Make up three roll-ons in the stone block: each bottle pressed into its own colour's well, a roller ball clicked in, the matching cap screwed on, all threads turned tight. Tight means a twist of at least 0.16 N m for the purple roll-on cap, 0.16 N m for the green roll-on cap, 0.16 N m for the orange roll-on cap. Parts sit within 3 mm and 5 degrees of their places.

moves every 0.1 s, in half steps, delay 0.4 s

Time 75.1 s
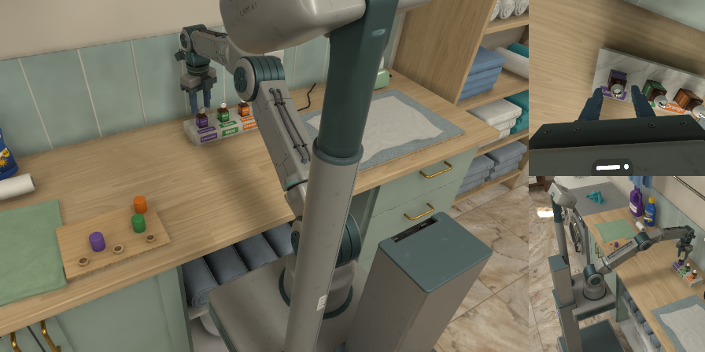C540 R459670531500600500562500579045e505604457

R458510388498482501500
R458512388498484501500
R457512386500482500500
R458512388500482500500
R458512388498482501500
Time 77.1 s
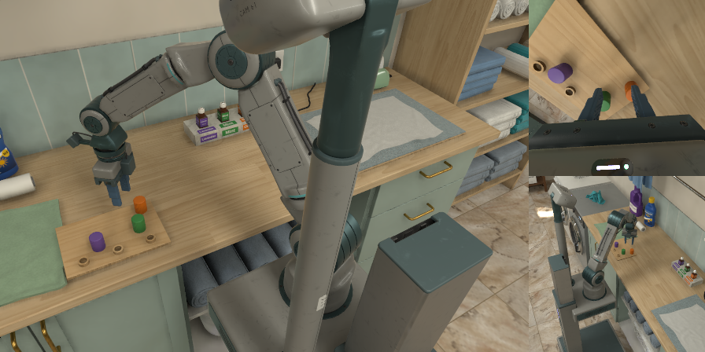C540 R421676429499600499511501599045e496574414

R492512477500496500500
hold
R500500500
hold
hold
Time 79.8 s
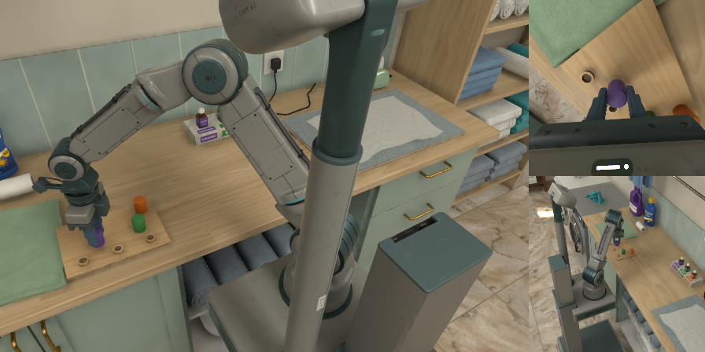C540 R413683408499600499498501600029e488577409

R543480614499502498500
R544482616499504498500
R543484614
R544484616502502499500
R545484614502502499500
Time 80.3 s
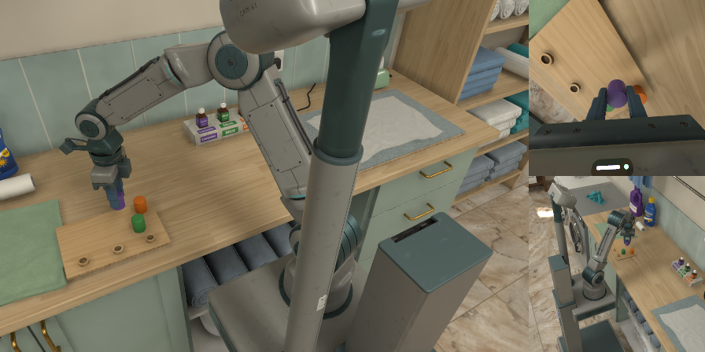C540 R423675434499600499500501600029e498574417

R544482616
R543482614500502500500
R543482614502504499500
R543482614
R543482614
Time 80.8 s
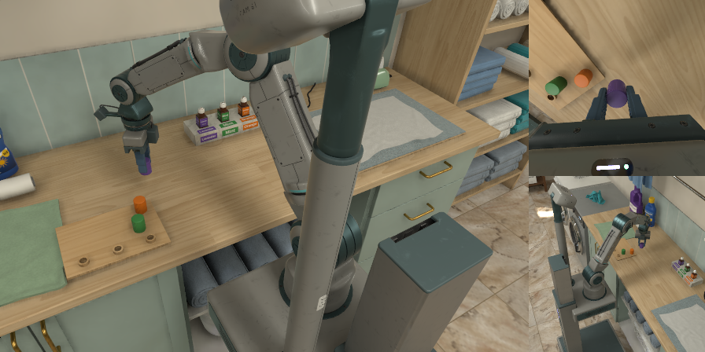C540 R433671462499600499502501600029e504576426

R545484614499502498500
R545484614
R543482614500504500500
R543482614
R543484614502502499500
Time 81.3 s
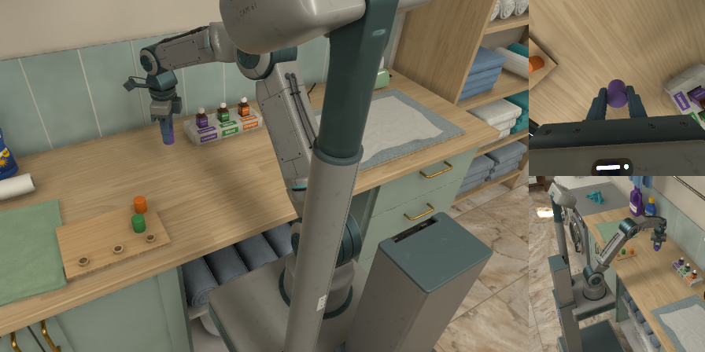C540 R444667491500600499504501600029e508581437

R542488612502502499500
R540492605
R531500580502502499500
R518508551
R506508521
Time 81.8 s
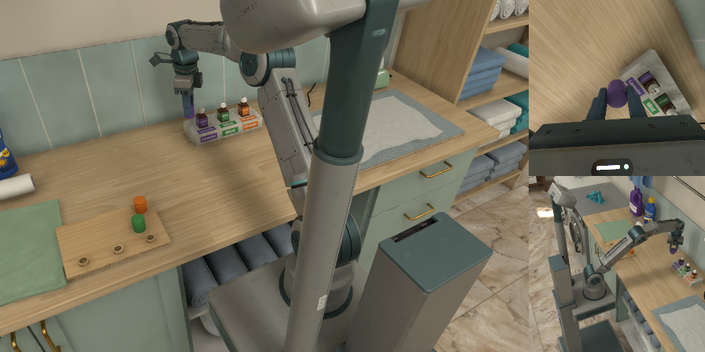C540 R454662520500600499506501600029e508595451

hold
hold
hold
R500500500
R501508502
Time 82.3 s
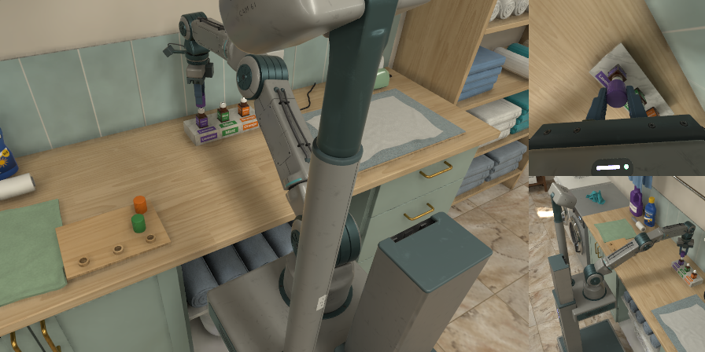C540 R459663532500600500507500600029e506605458

R501522502
R501534502
R500536500498500501500
R500528500
R500522500
R500514500500524500500
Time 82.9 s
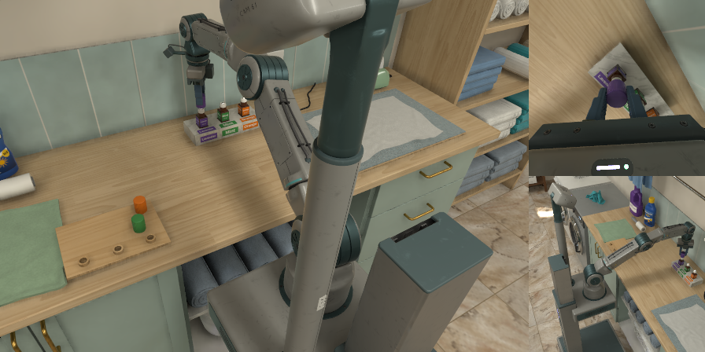C540 R459666532500600500507500600029e506605458

R500506500502564499500
R500506500499596498500
R500506500499608498500
R501506502500610500500
R501506502500610500500
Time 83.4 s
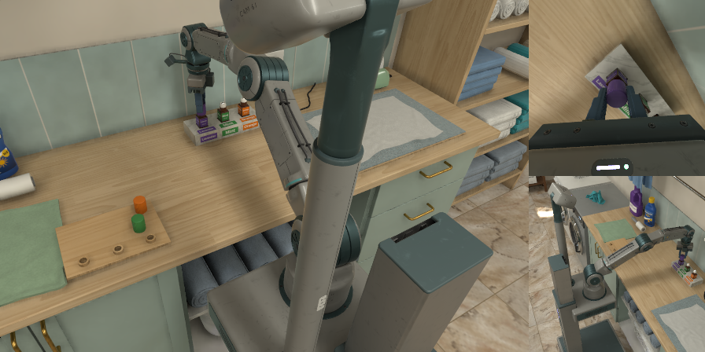C540 R459671532500600499517501599029e506606458

R501506502499612498500
R501506502501612497500
R501506502501612497500
R501506502499610498500
R501506502501610497500
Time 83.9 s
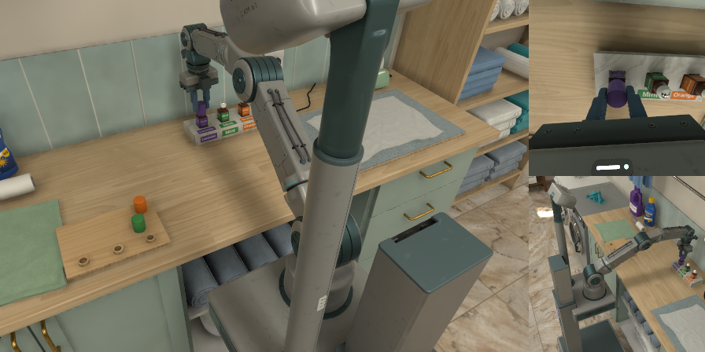C540 R459671532500600499584501555029e503605457

R501506502501610497500
R501506502501612497500
R503506501499612498500
R502506499499612498500
R502506499501610497500
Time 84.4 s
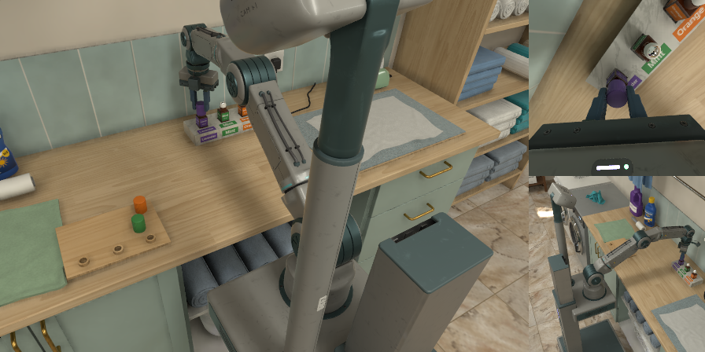C540 R459671532500600499589500455029e499605455

R502506499499610498500
R502506499499610498500
R502506499499612498500
R502506499499612498500e490506497
R502506499499588498500
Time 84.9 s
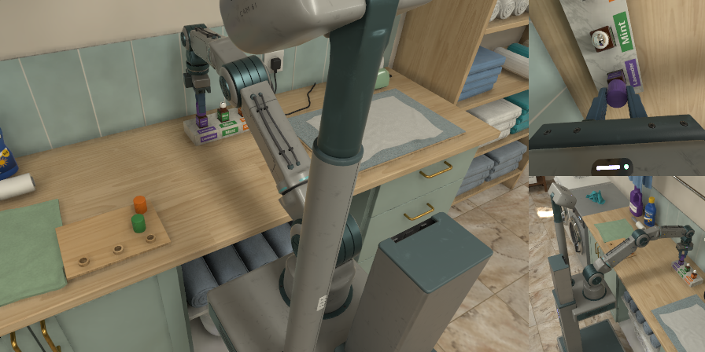C540 R459671532500600500516500401029e496605453

R502506499499548498500
hold
hold
hold
R500506500499500498512
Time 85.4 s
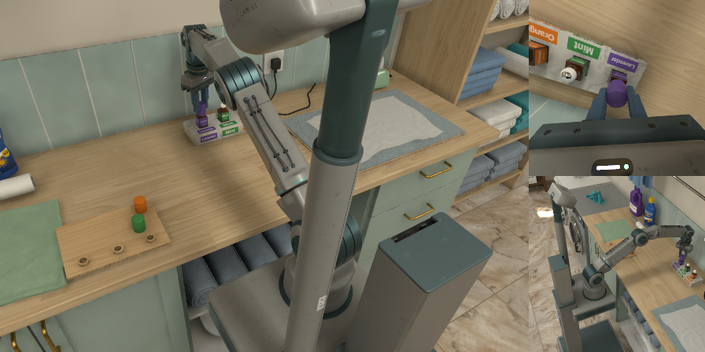C540 R459671532500600500436500423029e494606452

hold
hold
hold
R502498499500476500500
R500498500500434500500
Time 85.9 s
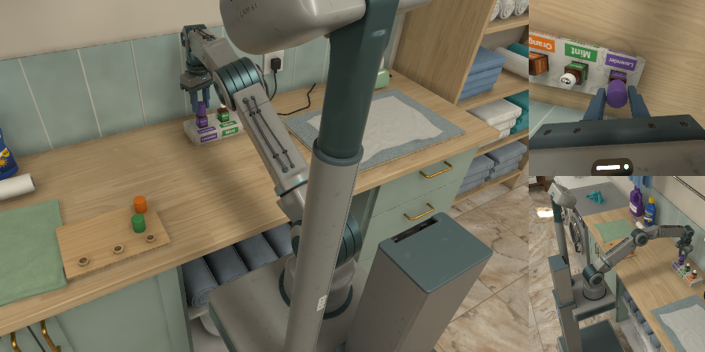C540 R459672532500600499434500425041e493607452

R500498500498400501500
R500498500498388501500
R503500501498386501500
R500500500500384500500
R502500499500384500500
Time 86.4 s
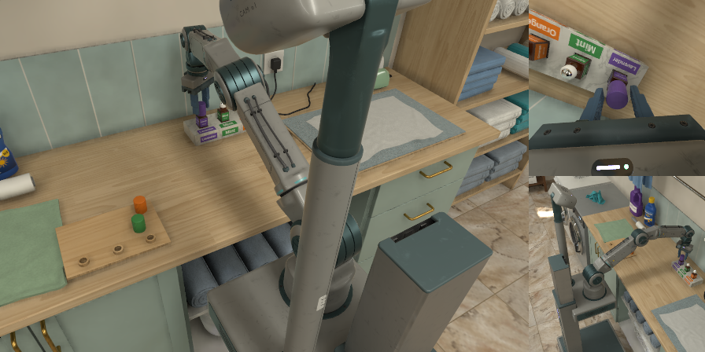C540 R459672532500600500458500409041e494606452

R500500500498384501500
R502500499498384501500
R500500500498384501500
R500498500500384500500
R500500500500386500500
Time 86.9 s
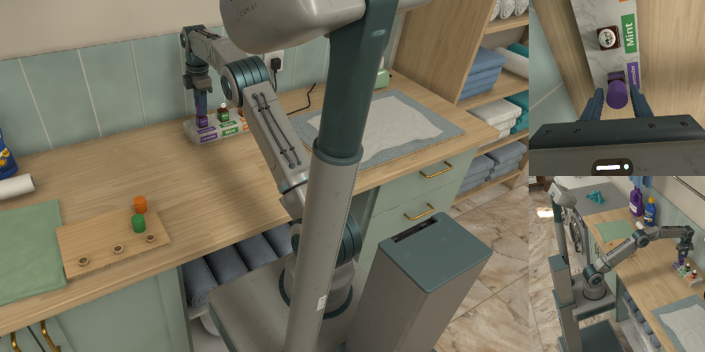C540 R459672532501600499553499415041e497606454

R500500500498386501500
R502500499498384501500
R500500500498384501500
R500500500500384500500
R500500500500384500500
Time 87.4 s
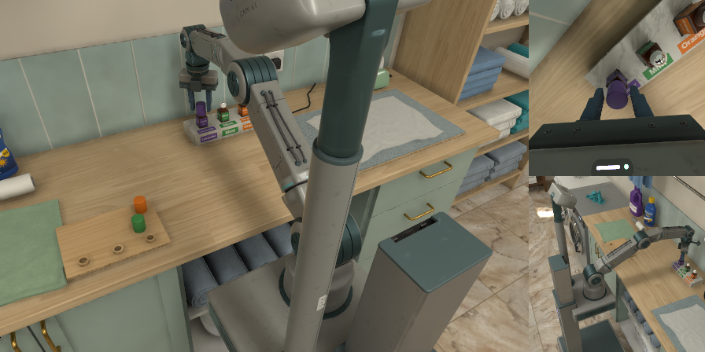C540 R459672532500600499600500509041e502606456

R500500500500384500500
R502500499498386501500
R500500500498386501500
R500498500498384501500
R500498500500384500500
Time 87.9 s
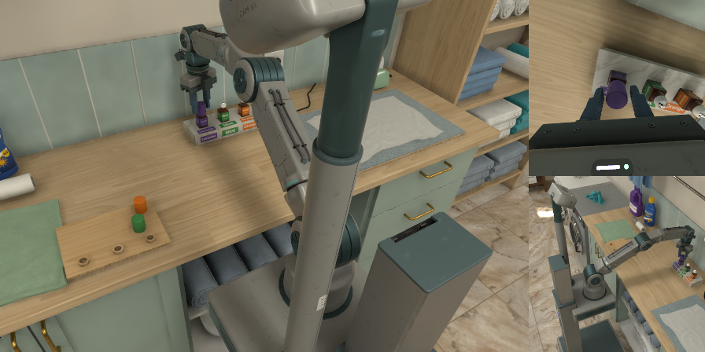C540 R459672532501600499546500589041e505606458

R500498500500384500500
R500500500500386500500
R500500500498384501500
R500500500498384501500e519510512
R503500501499384503500
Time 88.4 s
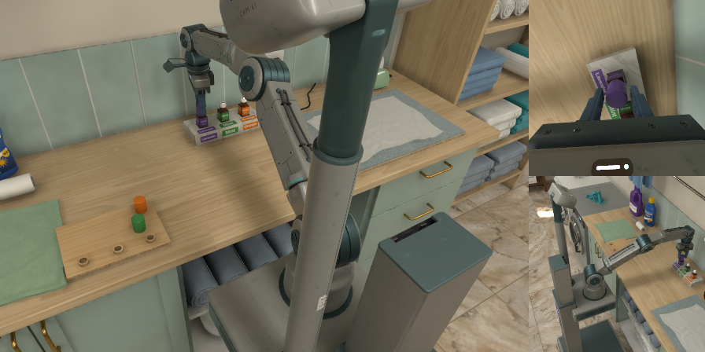C540 R459672532501600499450501587041e508607460

R500500500499386503500
R500500500500408500500
R499500498500450500500
hold
hold
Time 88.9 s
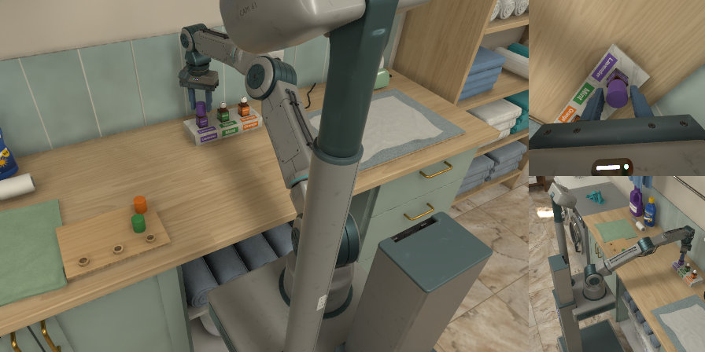C540 R459672532500600499400500505041e512609463

R498500501500502500460
R498500501
hold
hold
R502500499500524500500
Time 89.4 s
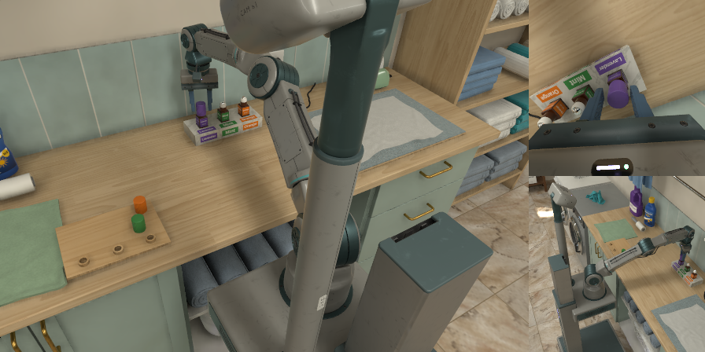C540 R459671532500600499401500483036e512609463

R502500499500568500500
R502500499502606499500
R500500500502620499500
R500500500501620497500
R500500500501620497500
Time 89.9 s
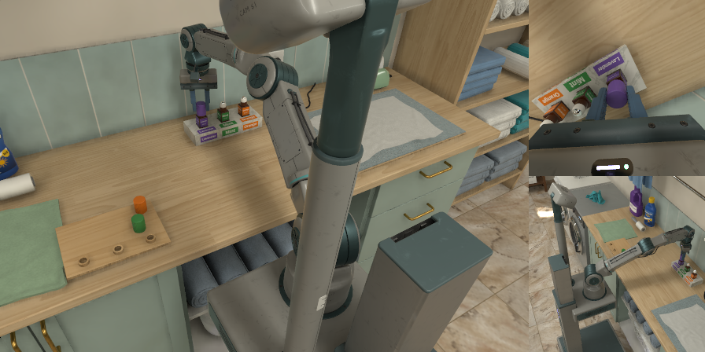C540 R459672532500600499400500503030e512609463

R500500500502620499500
R500500500502620499500
R501500502501620497500
R501500502501622497500
R501500502501622497500
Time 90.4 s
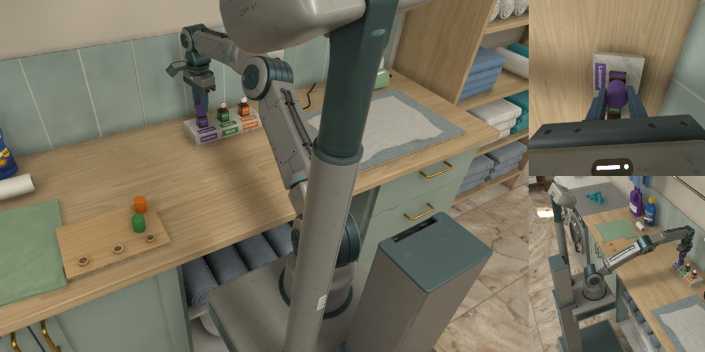C540 R459672532500600499451501587030e509607460

R501500502502620499500
R501500502502620499500
R501500502501620497500
R501500502501620497500
R501498502501620497500
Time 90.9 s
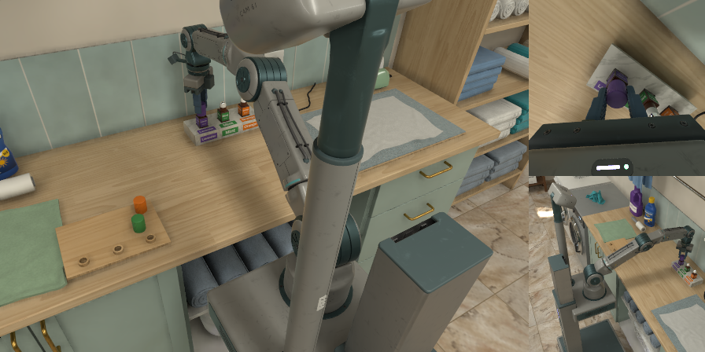C540 R459672532500600499551501586030e505606458

R501498502501622497500
R501498502501622497500
R501498502501620497500
R501498502501620497500
R501498502501620497500
